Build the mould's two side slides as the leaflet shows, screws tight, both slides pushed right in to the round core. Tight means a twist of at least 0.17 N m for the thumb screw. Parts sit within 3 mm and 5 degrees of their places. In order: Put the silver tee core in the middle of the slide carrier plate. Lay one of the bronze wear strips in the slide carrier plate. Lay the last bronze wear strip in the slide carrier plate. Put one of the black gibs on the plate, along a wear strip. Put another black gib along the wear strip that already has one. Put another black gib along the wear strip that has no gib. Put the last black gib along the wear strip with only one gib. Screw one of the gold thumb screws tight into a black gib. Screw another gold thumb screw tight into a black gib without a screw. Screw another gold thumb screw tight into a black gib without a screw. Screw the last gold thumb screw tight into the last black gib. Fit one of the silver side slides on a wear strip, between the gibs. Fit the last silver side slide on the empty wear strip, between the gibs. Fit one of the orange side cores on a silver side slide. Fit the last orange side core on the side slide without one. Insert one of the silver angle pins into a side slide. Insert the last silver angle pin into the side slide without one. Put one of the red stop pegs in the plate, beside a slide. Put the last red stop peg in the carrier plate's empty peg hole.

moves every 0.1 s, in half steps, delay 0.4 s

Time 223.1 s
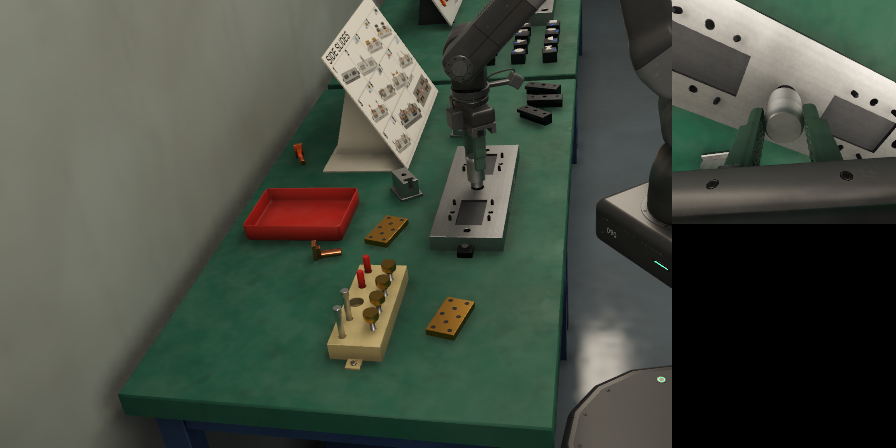C531 R543686610500600500527500404033e591554580

hold
hold
R501502498
R501508498
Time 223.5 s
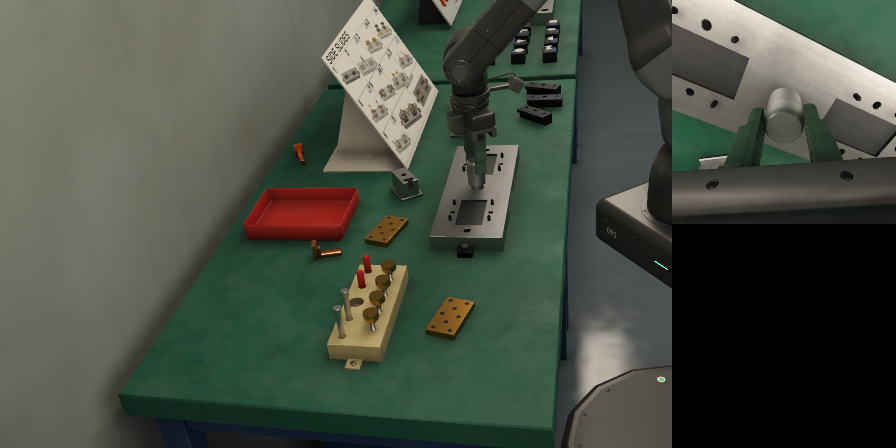C531 R543687610500600500527500404033e590554580

R501508498
R501506498
hold
hold
hold
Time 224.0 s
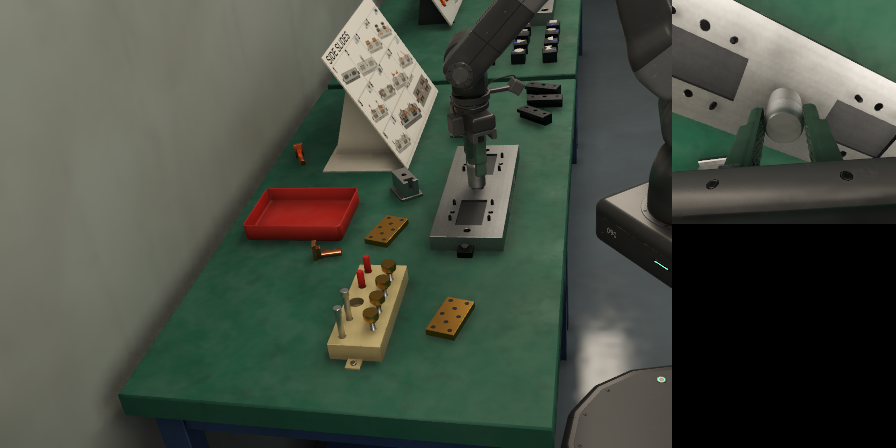C531 R543689610500600500527500404033e589555581

hold
R500500500500500500514
R500500500500500500512
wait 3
R503500500
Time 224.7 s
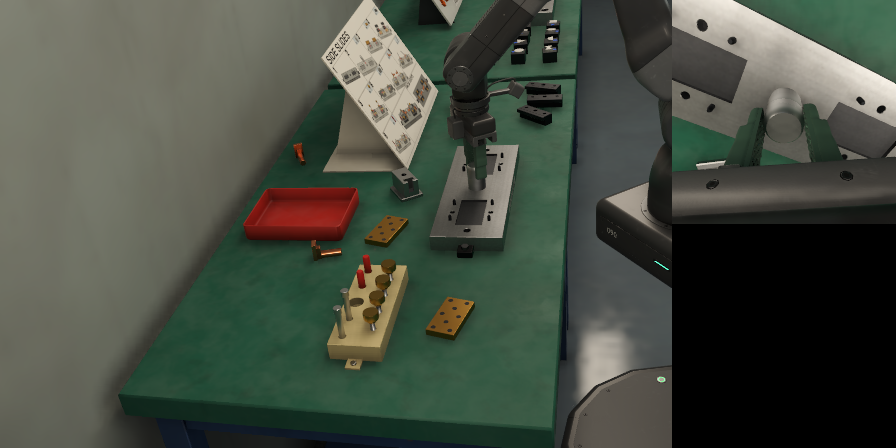C531 R543690610500600500527500404033e588555581

R504494498
R502482497
R501472498
R501464498
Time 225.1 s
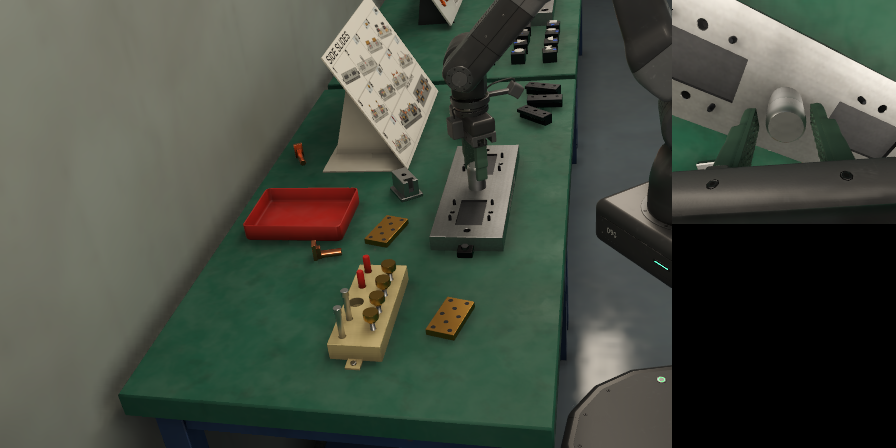C531 R542690610500600500527500404045e587556581

R495462496500496500522
R485462490500490500500
R464470482501482498500
R438482469500472500500
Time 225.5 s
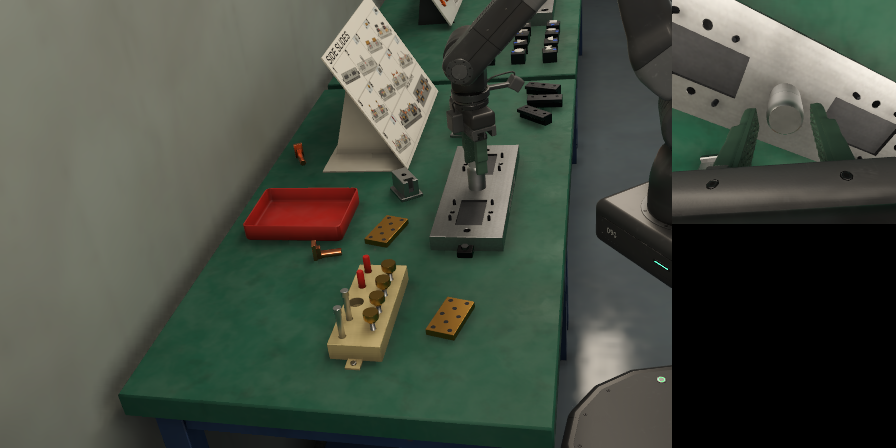C531 R542686610500600500527500404045e590554580

R417500460500460500500
R403514455500452500500
R399524451500450500500
R399530451499452502500
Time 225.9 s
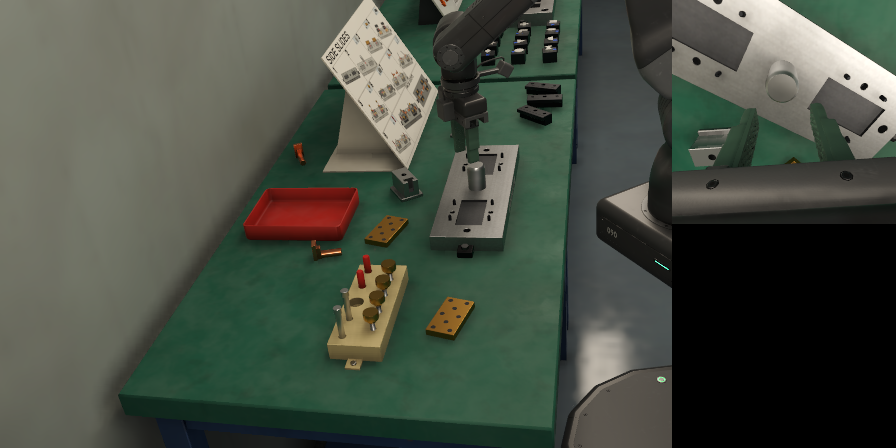C531 R536679607500600500537500407054e594553578

R406538454499454502500
R415546459499458502500
R436550468499468502500
R462550480499480502500
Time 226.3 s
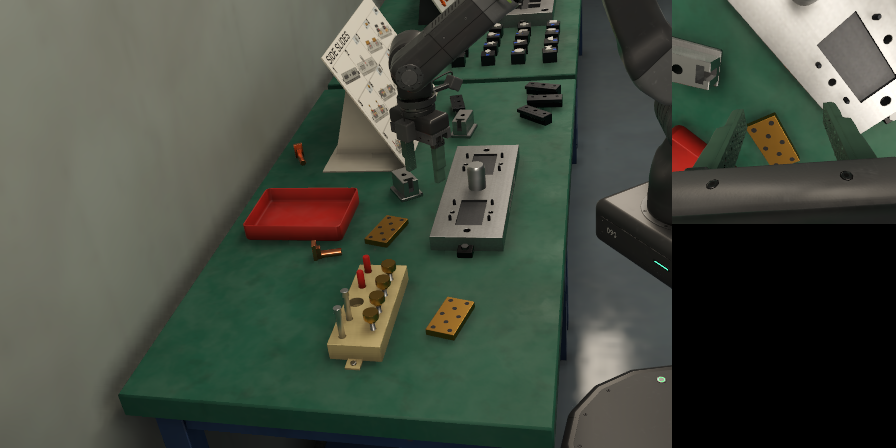C531 R515682597501600501567500426067e580559575

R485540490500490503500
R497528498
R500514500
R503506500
